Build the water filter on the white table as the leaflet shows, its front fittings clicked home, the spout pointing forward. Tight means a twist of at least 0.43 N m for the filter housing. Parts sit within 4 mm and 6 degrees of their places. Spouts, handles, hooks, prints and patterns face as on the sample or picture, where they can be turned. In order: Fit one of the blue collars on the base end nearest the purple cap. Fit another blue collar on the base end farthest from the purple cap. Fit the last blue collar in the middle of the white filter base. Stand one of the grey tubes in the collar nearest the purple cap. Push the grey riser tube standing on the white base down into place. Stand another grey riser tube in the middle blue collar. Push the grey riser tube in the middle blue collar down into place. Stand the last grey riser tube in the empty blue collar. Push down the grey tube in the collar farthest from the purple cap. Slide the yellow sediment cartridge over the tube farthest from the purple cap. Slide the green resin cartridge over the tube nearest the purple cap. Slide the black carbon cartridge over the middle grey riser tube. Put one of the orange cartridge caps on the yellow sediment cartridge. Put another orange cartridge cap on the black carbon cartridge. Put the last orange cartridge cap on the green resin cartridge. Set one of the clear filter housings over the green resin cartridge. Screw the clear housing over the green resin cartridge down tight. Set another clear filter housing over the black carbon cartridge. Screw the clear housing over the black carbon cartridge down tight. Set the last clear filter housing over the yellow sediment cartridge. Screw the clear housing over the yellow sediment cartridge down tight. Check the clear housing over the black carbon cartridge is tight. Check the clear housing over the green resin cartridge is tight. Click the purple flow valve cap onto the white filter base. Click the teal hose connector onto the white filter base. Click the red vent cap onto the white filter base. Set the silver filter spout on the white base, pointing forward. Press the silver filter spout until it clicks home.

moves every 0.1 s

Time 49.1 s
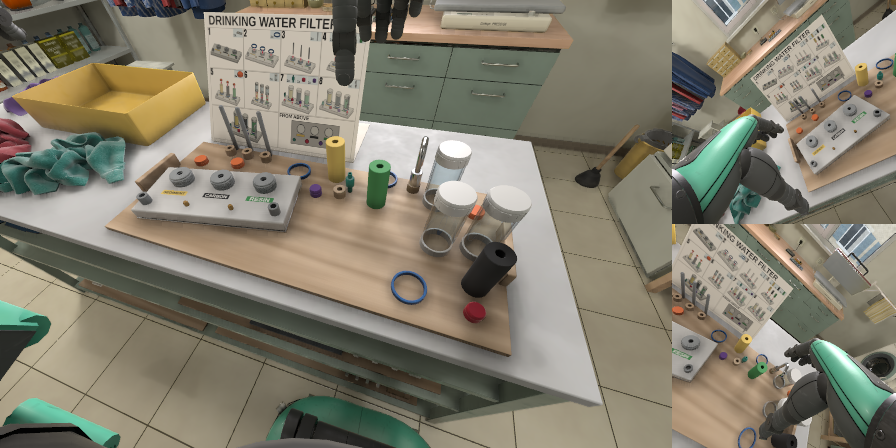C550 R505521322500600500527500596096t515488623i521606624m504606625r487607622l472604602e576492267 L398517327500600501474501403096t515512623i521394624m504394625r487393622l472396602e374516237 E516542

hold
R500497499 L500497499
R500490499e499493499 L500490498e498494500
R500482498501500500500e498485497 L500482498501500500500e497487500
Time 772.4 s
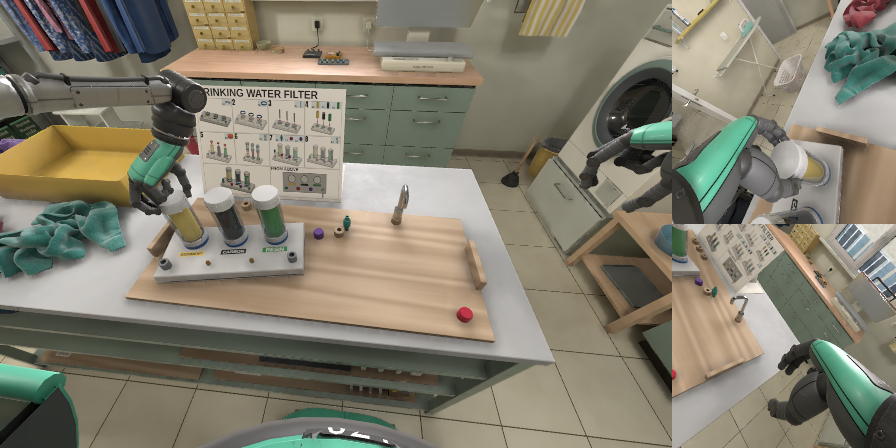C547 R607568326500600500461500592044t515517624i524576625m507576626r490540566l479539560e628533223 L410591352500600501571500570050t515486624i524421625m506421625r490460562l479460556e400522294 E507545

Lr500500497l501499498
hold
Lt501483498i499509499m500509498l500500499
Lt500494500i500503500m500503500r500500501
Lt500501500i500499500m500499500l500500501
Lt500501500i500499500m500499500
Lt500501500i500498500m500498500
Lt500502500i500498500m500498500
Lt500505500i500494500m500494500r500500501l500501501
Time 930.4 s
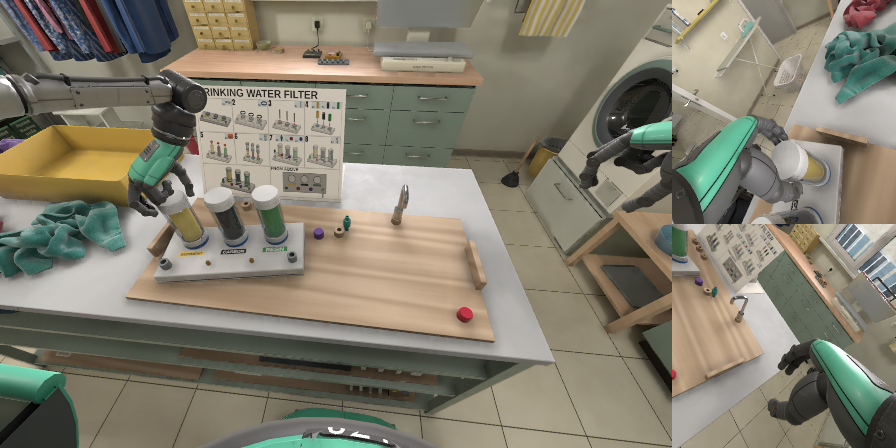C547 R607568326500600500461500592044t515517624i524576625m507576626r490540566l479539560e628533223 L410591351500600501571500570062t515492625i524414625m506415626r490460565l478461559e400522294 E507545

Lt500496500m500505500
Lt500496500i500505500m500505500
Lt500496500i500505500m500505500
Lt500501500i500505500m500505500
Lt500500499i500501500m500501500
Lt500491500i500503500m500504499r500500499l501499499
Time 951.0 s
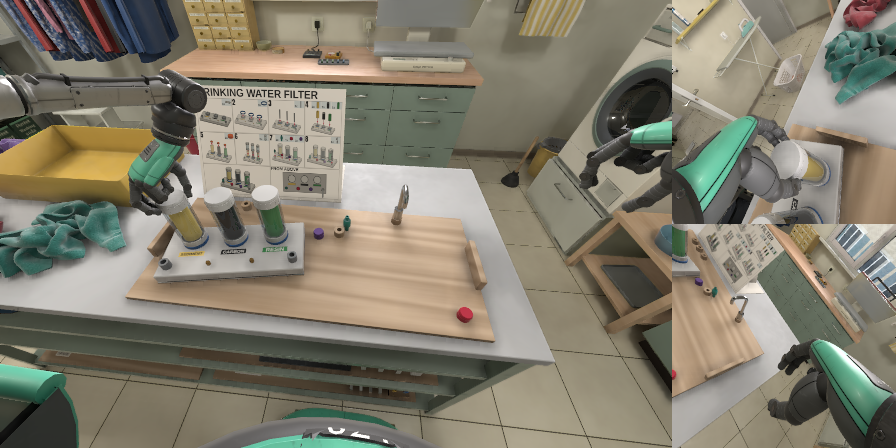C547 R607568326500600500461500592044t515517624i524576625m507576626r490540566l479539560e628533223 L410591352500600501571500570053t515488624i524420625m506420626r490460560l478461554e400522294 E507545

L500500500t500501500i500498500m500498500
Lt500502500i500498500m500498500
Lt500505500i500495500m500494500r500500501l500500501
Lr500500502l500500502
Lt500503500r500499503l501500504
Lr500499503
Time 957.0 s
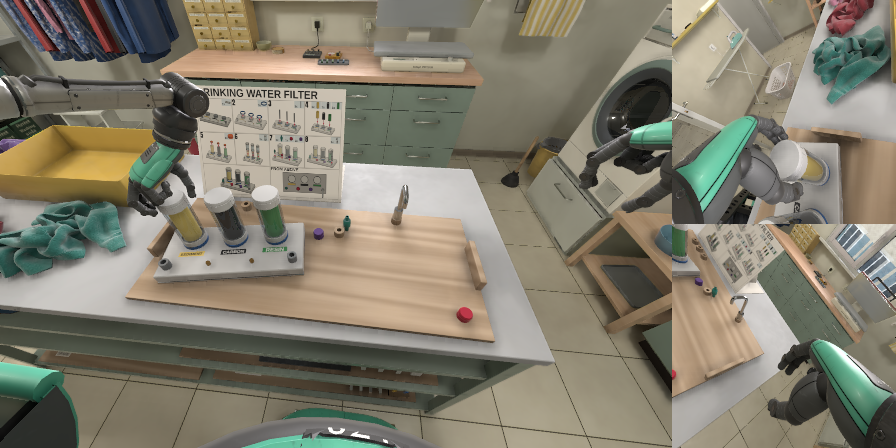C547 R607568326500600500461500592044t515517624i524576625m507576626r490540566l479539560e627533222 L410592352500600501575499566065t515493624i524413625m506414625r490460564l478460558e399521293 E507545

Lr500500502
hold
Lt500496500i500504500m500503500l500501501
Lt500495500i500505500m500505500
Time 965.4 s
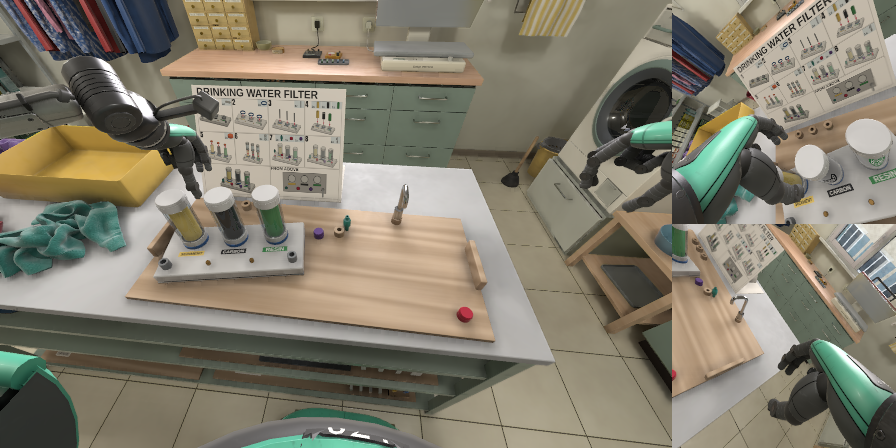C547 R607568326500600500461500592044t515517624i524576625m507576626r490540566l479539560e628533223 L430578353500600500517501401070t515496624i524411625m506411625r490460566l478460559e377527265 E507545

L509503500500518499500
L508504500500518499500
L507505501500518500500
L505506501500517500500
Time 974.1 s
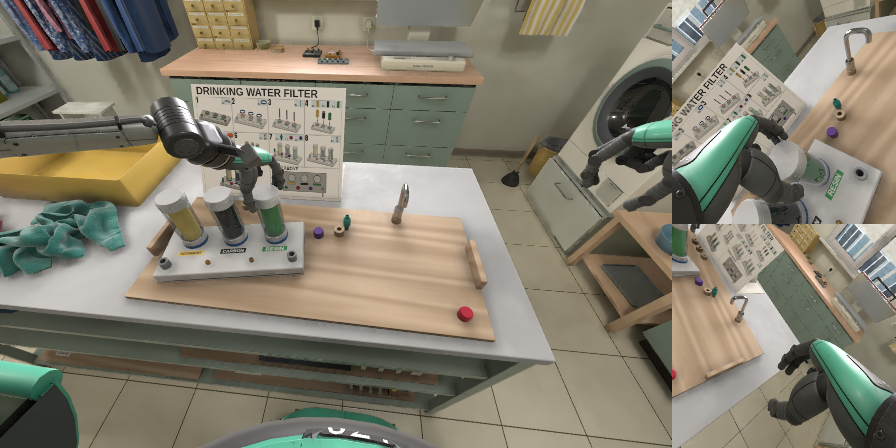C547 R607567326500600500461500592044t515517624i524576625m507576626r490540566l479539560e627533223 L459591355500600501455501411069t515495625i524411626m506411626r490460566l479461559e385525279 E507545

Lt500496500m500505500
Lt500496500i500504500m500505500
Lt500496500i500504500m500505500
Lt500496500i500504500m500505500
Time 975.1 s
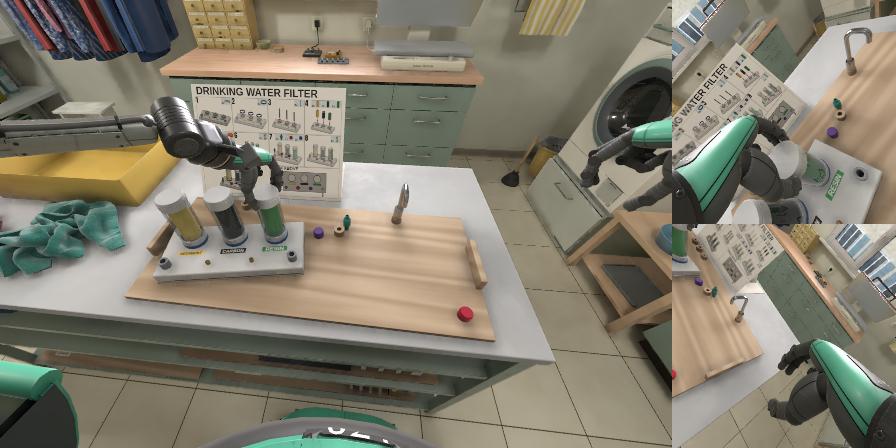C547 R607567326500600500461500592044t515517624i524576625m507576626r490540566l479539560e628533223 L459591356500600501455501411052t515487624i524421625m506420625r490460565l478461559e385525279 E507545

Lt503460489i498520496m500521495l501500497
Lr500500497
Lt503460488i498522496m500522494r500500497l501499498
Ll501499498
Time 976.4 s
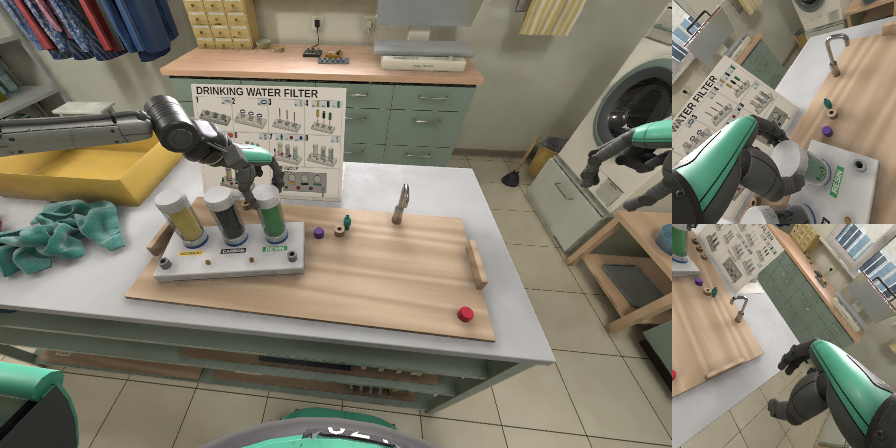C547 R607567326500600500461500592044t515517624i524576625m507576626r490540566l479539560e628533222 L459591356500600501442501419049t521485624i523421626m506422625r490458557l478458551e385526278 E507545

Lt494460488i499522495r499499499
L502499498500502500500
L502500499500506500500
L501500499500509500500t493460487r500499500
L501499498500507500500
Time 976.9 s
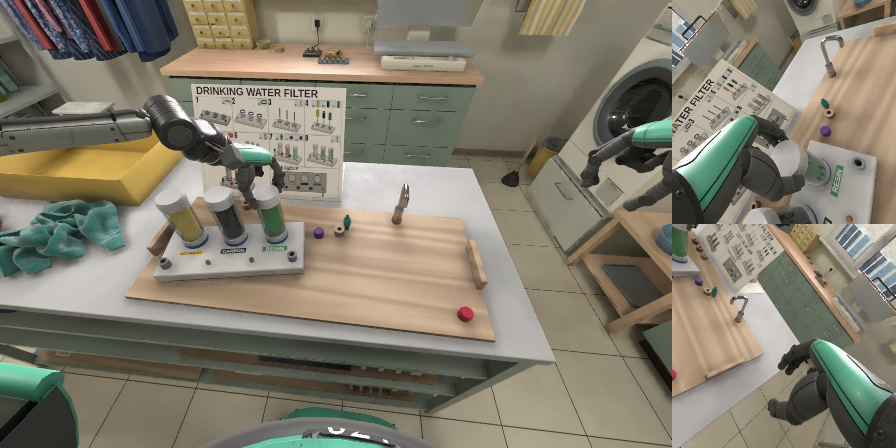C547 R607567326500600500461500592044t515517624i524576625m507576626r490540566l479539560e628533223 L459591356500600501438501422049t521485624i523421625m505422625r490458556l478458551e385526279 E507545

Lt491460487
hold
Lt490460487
Lt497470493i500516497m501515496
Lt496489499i500506500m501505499
Lt500501500i500499500m500499500
Lt499501500i500499500
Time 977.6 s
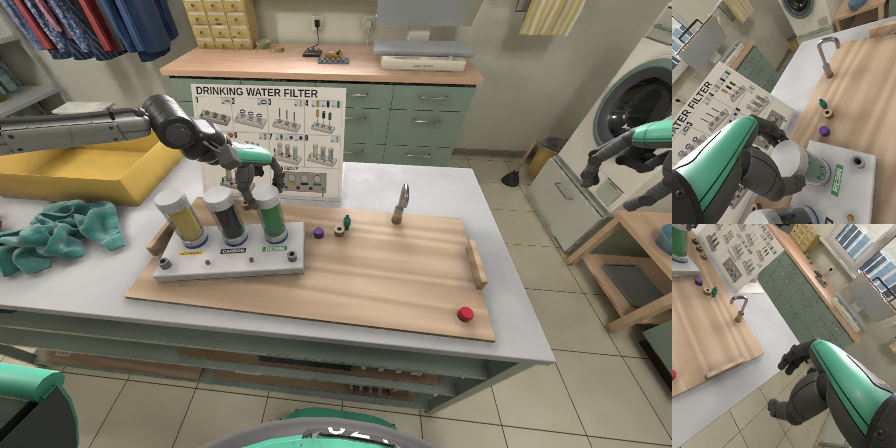C547 R607567326500600500461500592044t515517624i524576625m507576626r490540566l479539560e628533222 L459591356500600501436501423051t522487625i522420626m504421625r490457556l478458551e385526278 E507545

Lt499502500i500498500m500498500
Lt499502500i500498500m500498500
L501500499t498506500i500495500m501495500r500501501l500501501
Lt496510500i501490500m502488500r500500503
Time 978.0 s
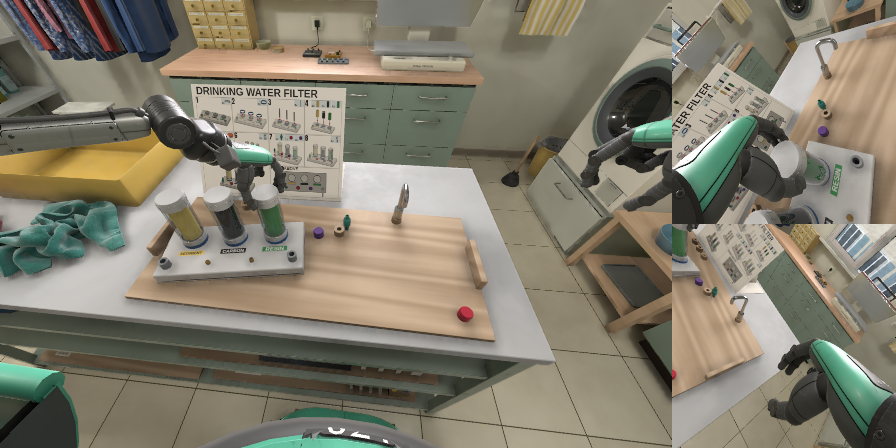C547 R607567326500600500461500592044t515517624i524576625m507576626r490540566l479539560e628533223 L460591355500600501435501424057t521489625i522417626m504418625r490457556l478458551e385526279 E507545

Lt495507500i501493500m502491500r500501504l501502505
Li501498500m501496500r500502507l501501503
L500497500t497500500l501501506
L500484500t498499500m500502500r500501504
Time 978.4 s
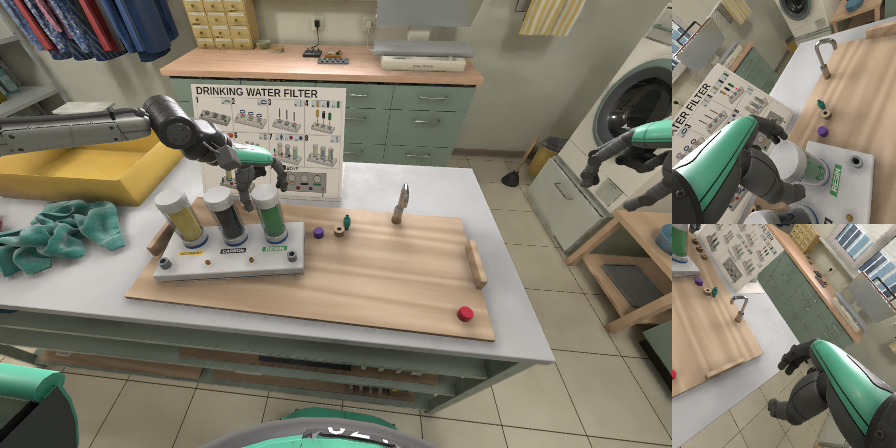C547 R607567326500600500461500592044t515517624i524576625m507576626r490540566l479539560e628533223 L460591355500600501435501424071t517496625i523411626m506410625r490460563l478460555e385526279 E507545

L502473499500499500500r500500502l500501504e500491498
L514477492500494500500r500500502l500500502e504487502
L529489486500489500500t500499500i500501500m500503500
L538508489499486501500t500493500i500507500m500508500
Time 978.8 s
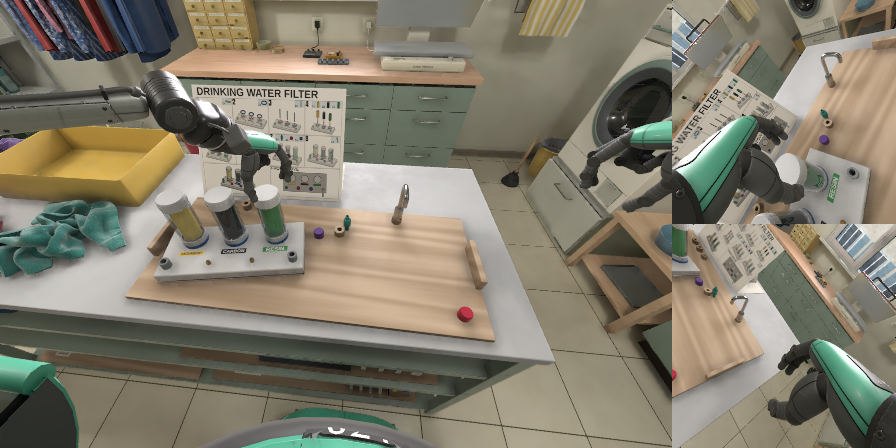C547 R607568326500600500461500592044t515517624i524576625m507576626r490540566l479539560e628533223 L466582352500600501442501419069t515495625i523411626m506412625r490460566l478461559e386522280 E507545

L542520499499484501500t500489500i500510500m500512500
L537533509499483500500t500489500i500510500m500512500
L529540516500484500500t500490500i500510500m500505500
L520545517500487500500t500498500i500505500m500504500
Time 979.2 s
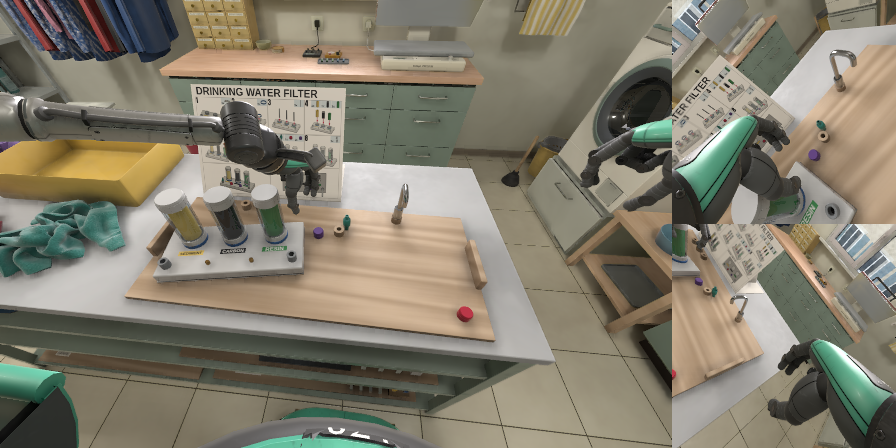C547 R607567326500600500461500592044t515517624i524576625m507576626r490540566l479539560e627533222 L481595355499600499463499407045t516484625i523423626m506425625r490460566l478461559e400522294 E507545

L514547515500490500500t499497500i500504500e528518522
L508547511t500499499i500502499e522520516
L504544507501498499500t500490498i500506499m500505499r500500498l501500499e515520510
L501537504t500499500i500501500m500501500r500500501l501500500
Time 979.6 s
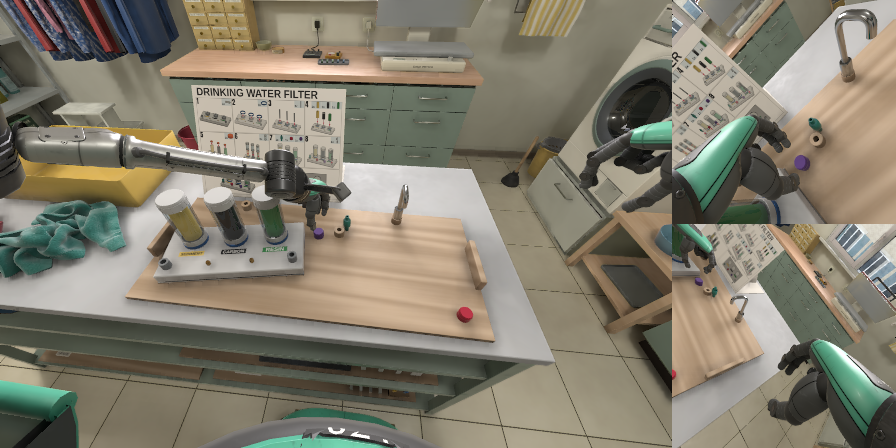C547 R607568326500600500461500592044t515517624i524576625m507576626r490540566l479539560e627533223 L486616360499600499471499404037t515480624i523428625m506427625r490460566l478461559e410531302 E507545

L500525502t500493499i500503500m500504499r500500499l500500499
L499514500t500503501i500497500m500498500r500500501l500500501
hold
hold
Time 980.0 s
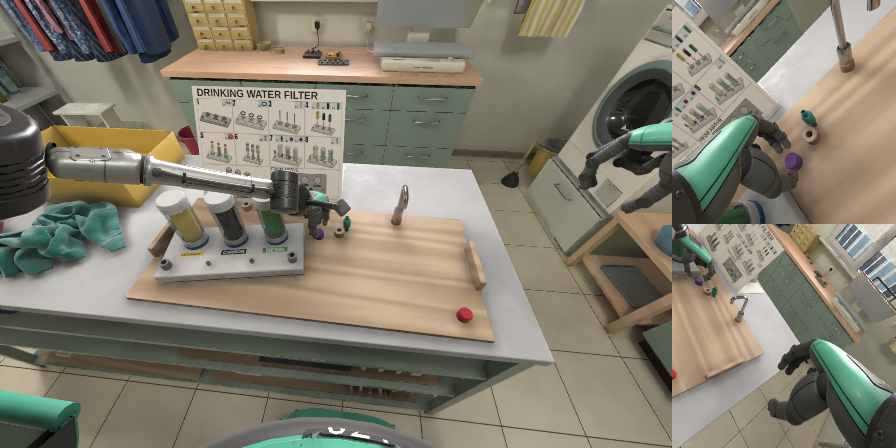C547 R607568326500600500461500592044t515517624i524576625m507576626r490540566l479539560e628533223 L486623361500600500471500404035t515478624i523428625m506428625r490460566l479461560e412535303 E507545

hold
L499505503501500500500
L499510505
L499513503501499500500
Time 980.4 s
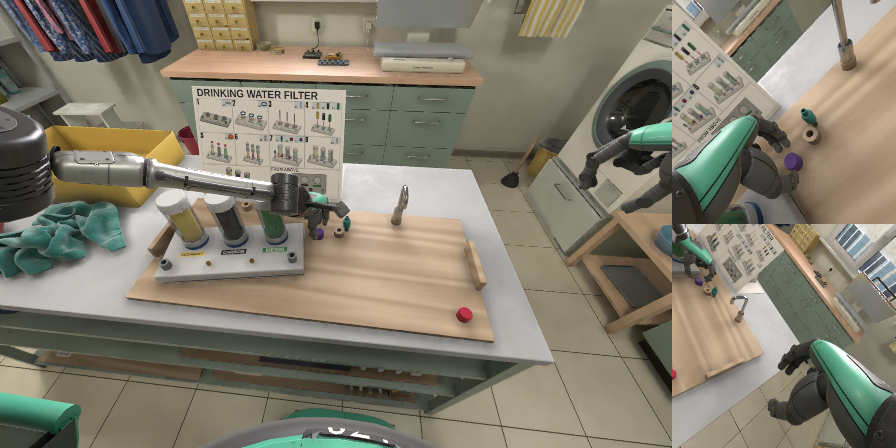C547 R607568326500600500461500592044t515517624i524576625m507576626r490540566l479539560e628533223 L486625362500600501471501404038t515480625i523427625m506427625r490460566l479461560e412536303 E507545

L500512501
L500507500
hold
hold
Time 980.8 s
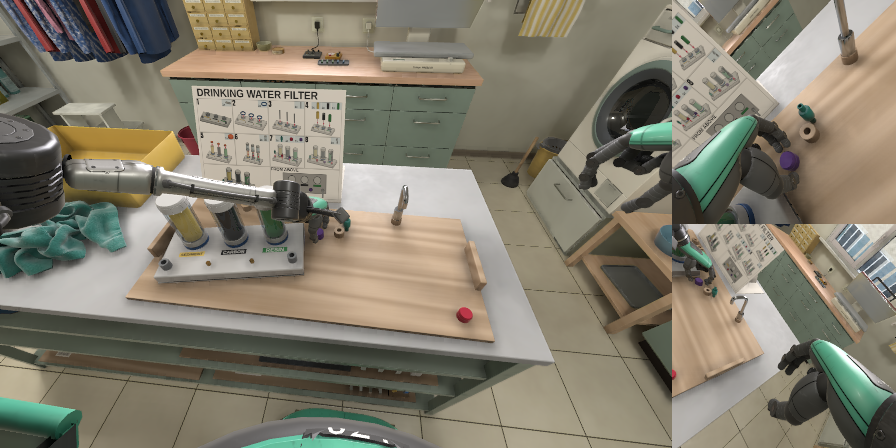C547 R607568326500600500461500592044t515517624i524576625m507576626r490540566l479539560e628533223 L486628363499600501472501404038t515480625i523427625m506427625r490460566l479461560e413539303 E507545

Lt500496500i500502500m500502500
Lt500494500i500504500m500504500
Lm500504500
Lt500495500i500504500m500504500
Lt500496500i500504500m500504500
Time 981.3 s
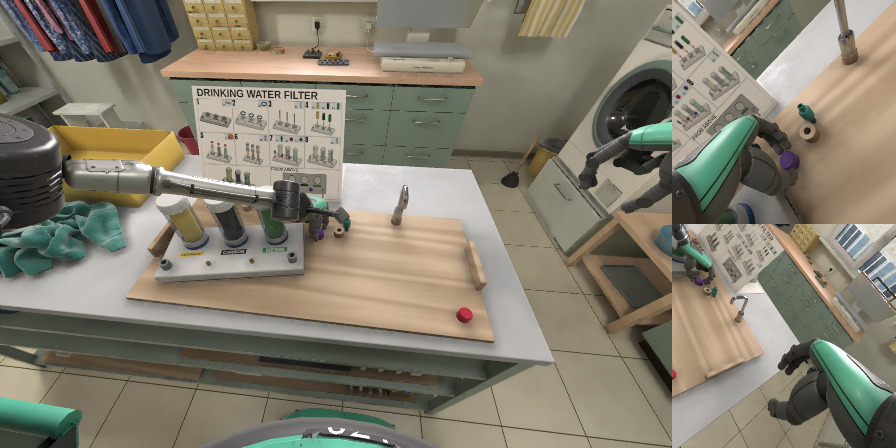C547 R607568326500600500461500592044t515517624i524576625m507576626r490540566l479539560e628533223 L486628363499600501472501404028t515474625i523431625m506431625r490460566l479461560e413539303 E507545

Lt500496500i500504500m500504500
Lt500495500i500504500m500504500
Lt500499499i500499500m501500500
Lt500493498i500502499m500502499r500500499l500500499
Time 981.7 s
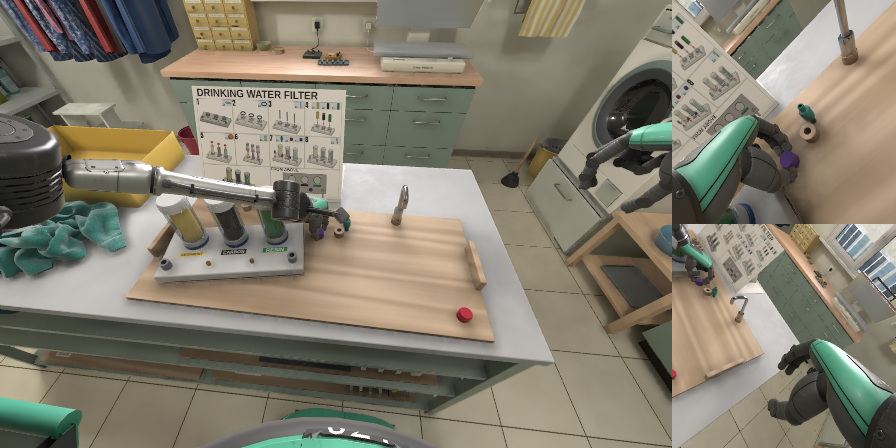C547 R607568326500600500461500592044t515517624i524576625m507576626r490540566l479539560e628533223 L486628363500600501472501404023t515472625i524434625m506434625r490460566l479461560e413539303 E507545

Lt501486496i499505499m500505498r500500497l500500497
L500498500t501483495i499508498m499508497l501500497
L500491500i499508498r500500497
L500483500i499509498m500509497r500500497l501499498
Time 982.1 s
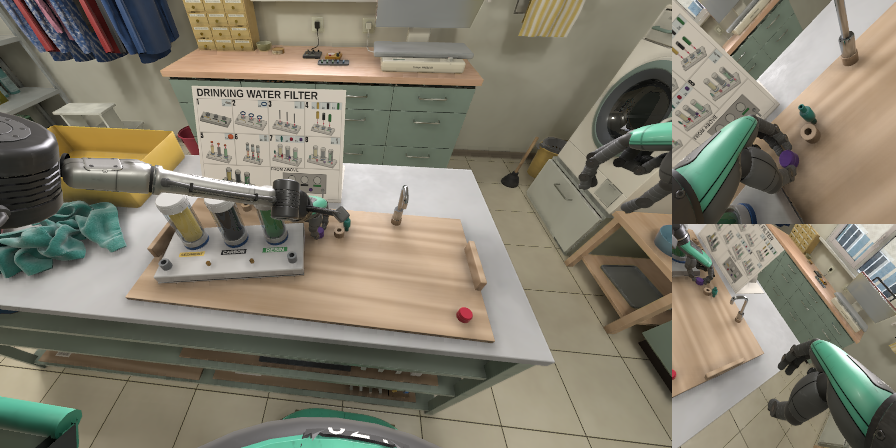C547 R607568326500600500461500592044t515517624i524576625m507576626r490540566l479539560e628533223 L486627363500600501472501404021t515469624i524434625m506434625r490460563l479461557e412538303 E507545

L500479500l501500498e497486499
L500480500r500500497l500500498
L500488500r500500497l500500498
L500496500
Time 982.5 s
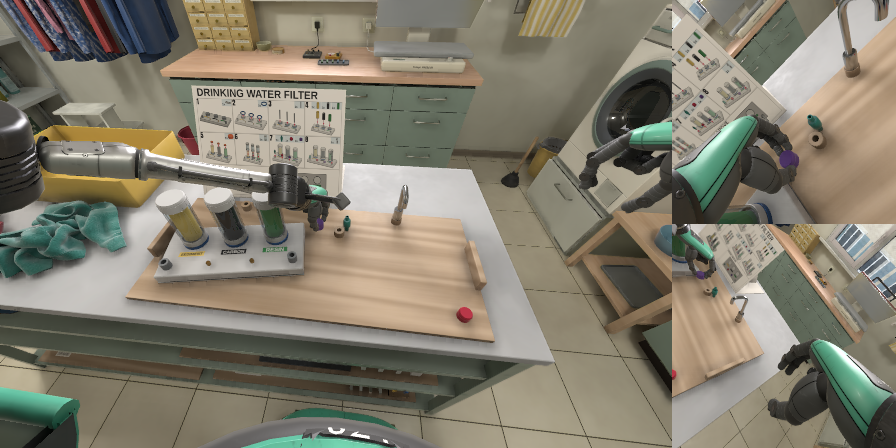C547 R607568326500600500461500592044t515517624i524576625m507576626r490540566l479539560e627533223 L486619363500600501472501404020t515469624i524434625m506434625r490460560l479460554e411533302 E507545

Lr500499497l500499498
hold
L500497500
L499485498500499500500r500499499l500499498
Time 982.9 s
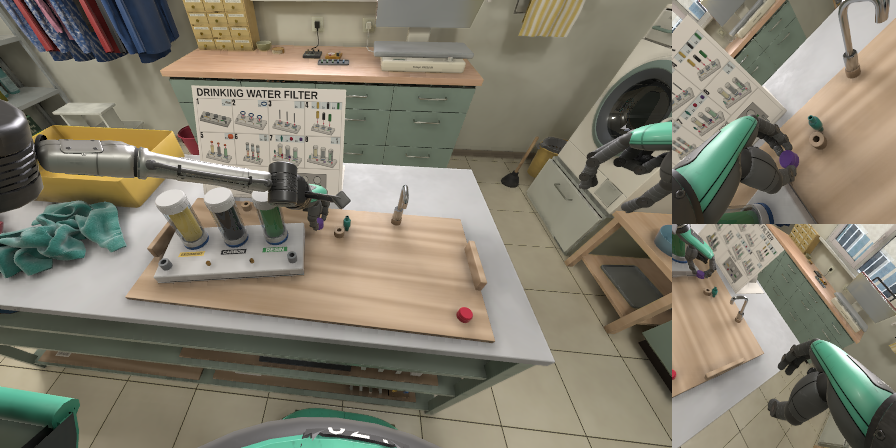C547 R607568326500600500461500592044t515517624i524576625m507576626r490540566l479539560e628533223 L486618362500600501472501404020t515469624i524434625m506434625r490459557l478459552e411533302 E507545

L498471497500497500500
L497460492500496501500e490479493
L494455487500495501500r499499499e486477490
L490455480499495500500e481480485
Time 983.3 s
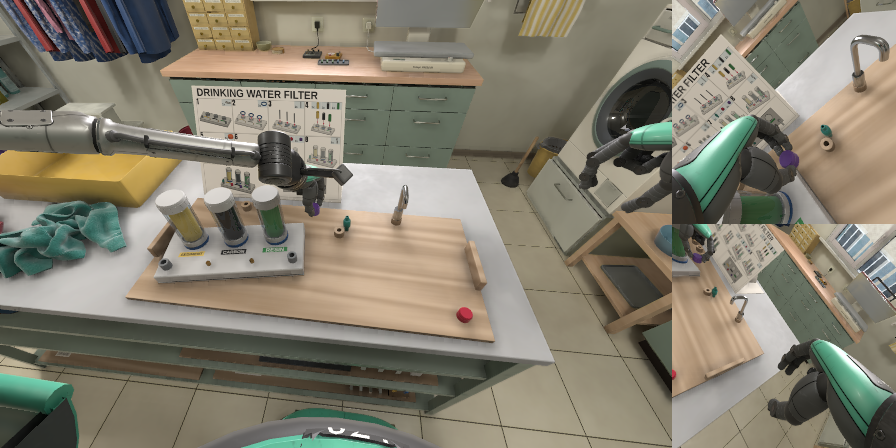C547 R607568326500600500461500592044t515517624i524576625m507576626r490540566l479539560e627533223 L484600358499600502479502402020t515469624i524434625m506434625r490458556l478458551e407525299 E507545

L485459475499495500500e479482482
L480463472500495500500
L475470469499495501500
L469473471499495501500
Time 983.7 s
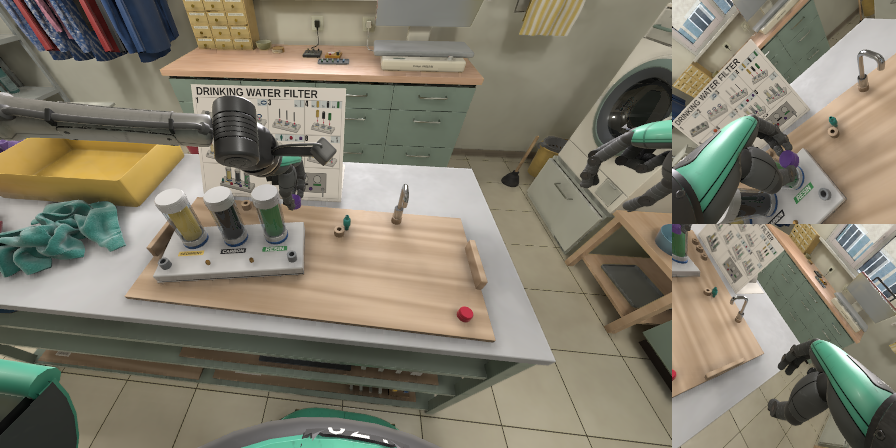C547 R607567326500600500461500592044t515517624i524576625m507576626r490540566l479539560e627533223 L475585346499600501486501401020t515469624i524434625m506434625r490458556l478458551e395519289 E507545

L464481472499495500500
L459494476499495500500
L457507481499495500500
L463523488499495500500
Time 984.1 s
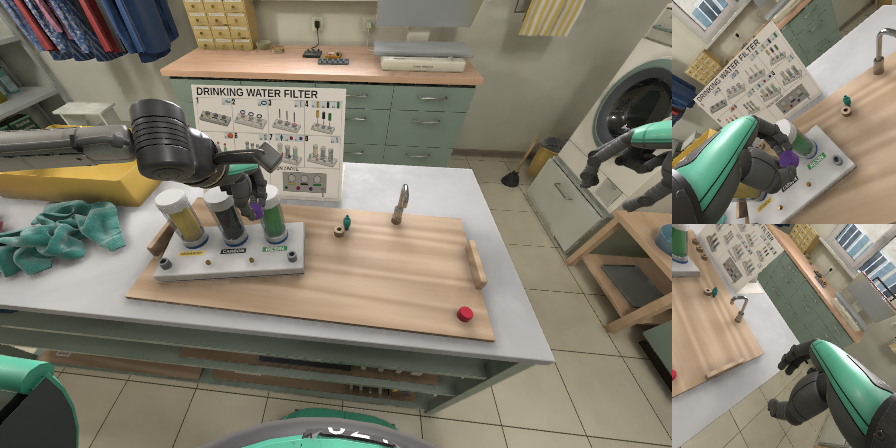C547 R607567326500600500461500592044t515517624i524576625m507576626r490540566l479539560e628533223 L457584337500600501494501400020t515469624i524434625m506434625r490458556l478458551e382525273 E507545

L471536493499495500500
L480544497499495501500
L487547499500495500500
L492544499500495500500
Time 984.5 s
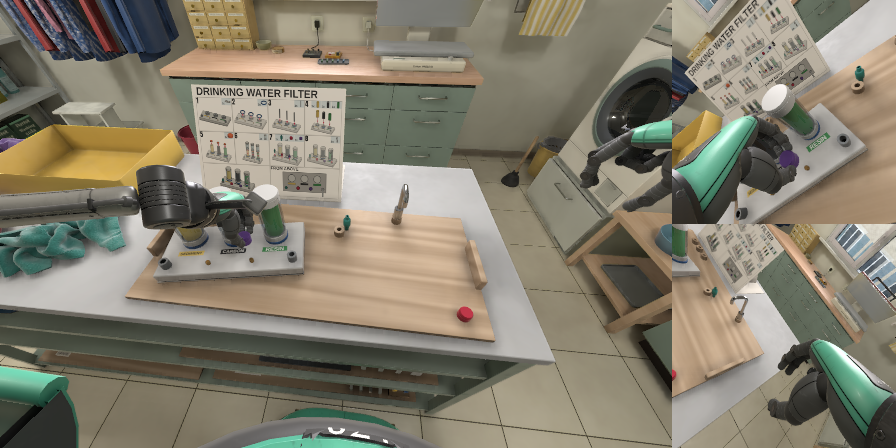C547 R607568326500600500461500592044t515517624i524576625m507576626r490540566l479539560e628533223 L449604335500600500501500400020t515469624i524434625m506434625r490458556l478458551e378532268 E507545

L495538499500496500500t502485496r500499500
L498531500500497500500
L500525499500497500500
L500514499
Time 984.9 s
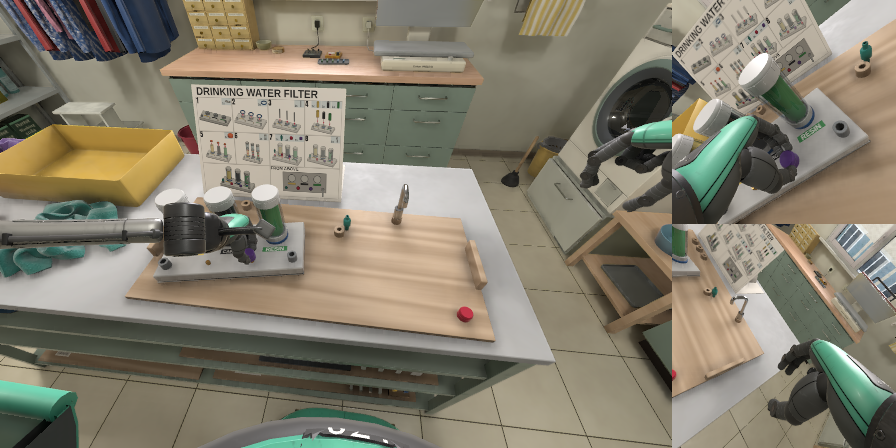C547 R607568326500600500461500592044t515517624i524576625m507576626r490540566l479539560e628533223 L448617335499600500506500400020t516470624i524434625m506434625r490457556l478458551e380535272 E507545

hold
hold
hold
L499501502
L499504504
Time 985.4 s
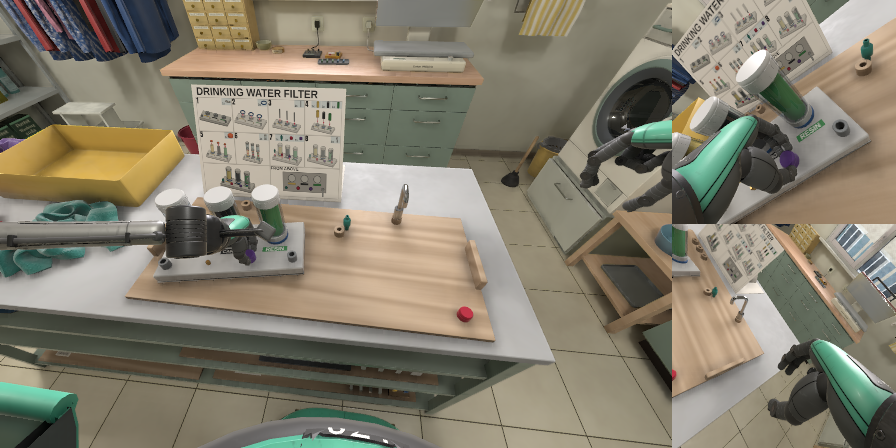C547 R607568326500600500461500592044t515517624i524576625m507576626r490540566l479539560e628533223 L448617335499600500506500400020t516470624i524434625m506434625r490457556l478458551e380535273 E507545

L500506504
L500505501
L500503500
hold
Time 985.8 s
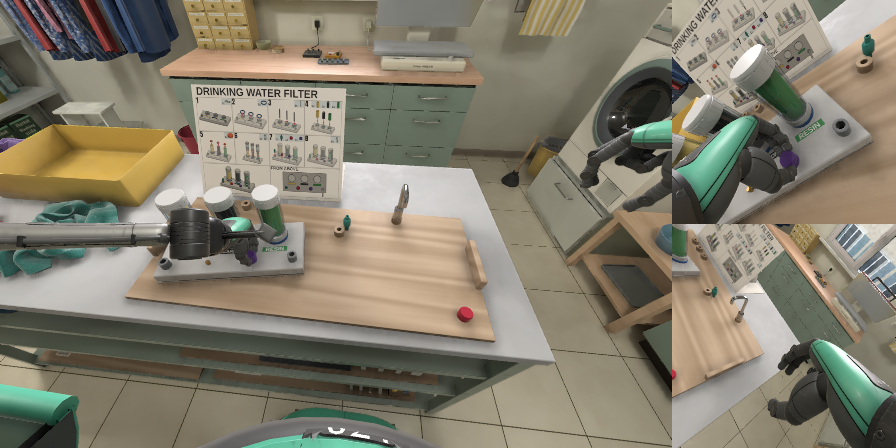C547 R607568326500600500461500592044t515517624i524576625m507576626r490540566l479539560e628533223 L448619336499600500506500400020t516470624i524434625m506435625r490457556l478458551e381536274 E507545

hold
hold
L500504500t503475491i498513496m499512495l500500501
L500508499t504467486i497517494m499516493
L499509499t504466485m499516493
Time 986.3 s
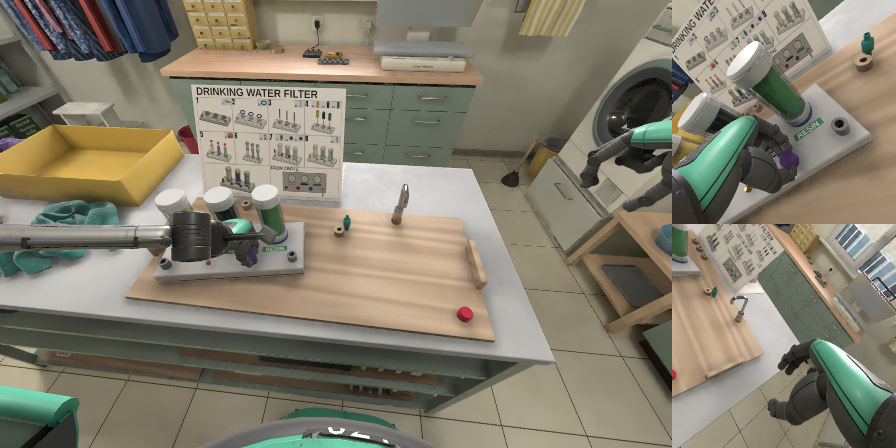C547 R607568326500600500461500592044t515517624i524576625m507576626r490540566l479539560e627533223 L448620336499600500506500400019t516470624i523435625m505436624r490457556l478458551e381536274 E507545

L498511499t504465484i498518493m500516493l501500500
L497514498
L497516498t503465484i498517495
L497516498
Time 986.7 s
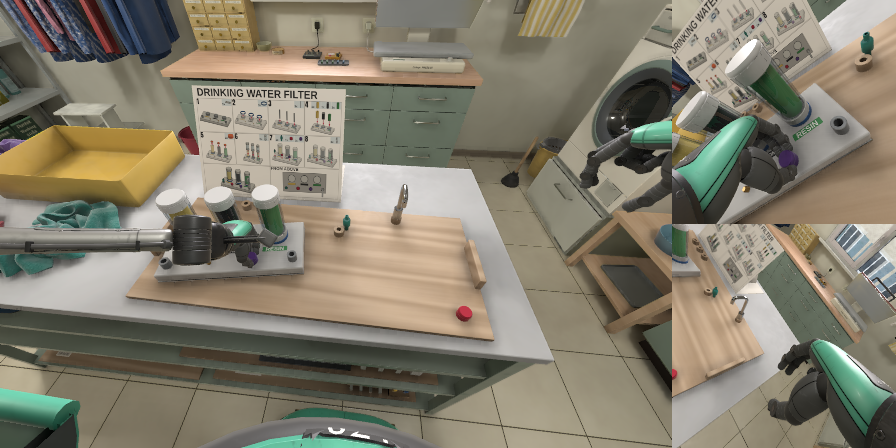C547 R607568326500600501461499592044t515517624i524576625m507576626r490540566l479539560e627533224 L448621337499600502506502400018t517469624i524436624m505436624r490457556l478458551e381537275 E507545

hold
hold
L498511499t501481494i499509497m500508497
L498506499t500501500i500501500m500501500
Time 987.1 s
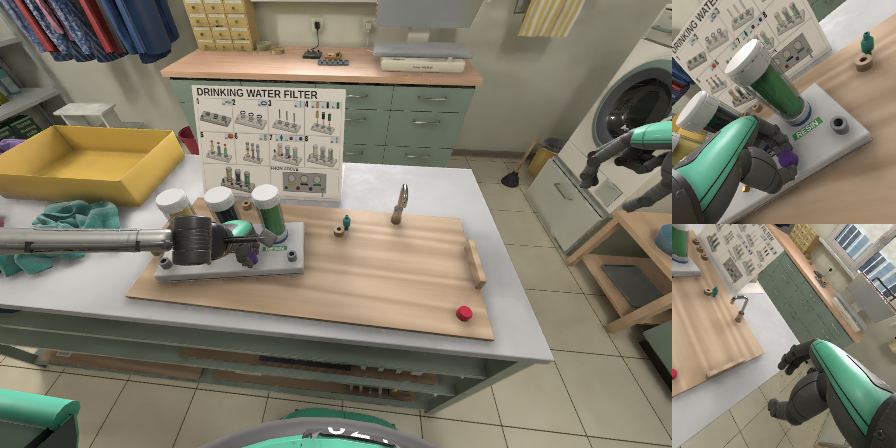C547 R607568326500600500461499592044t515517624i524576625m507576626r490540566l479539560e627533223 L448621337499600502506502400019t517469624i524435625m505436624r490457556l478458551e381537275 E507545

L499502500i500499500m500499500
L500499500t500501500i500498500m500499500
Lt500501500i500498500m500498500
L500497500t500502500i500497500m500497500
